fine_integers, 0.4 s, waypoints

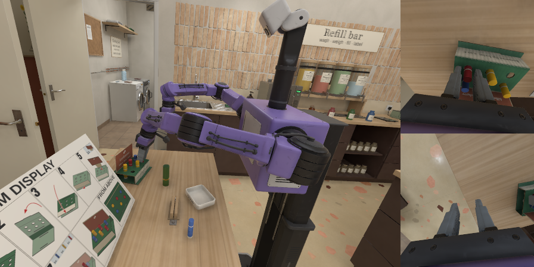R 479 -346 156, 0 0 -100, 17 98 0, 34. L 574 -148 65, 24 -4 -97, 18 98 0, 26. Base. Camera 349 645 512, -5 -93 -36, -100 2 9
47918,-34551,15560,2721,31265,-26,3380,57391,-14837,6468,2688,28813,-295,2609,0,0,0

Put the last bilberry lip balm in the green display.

47939,-34538,15565,2721,31268,-27,3380,57351,-14870,8478,2682,28800,-299,2801,-3,-1,-2
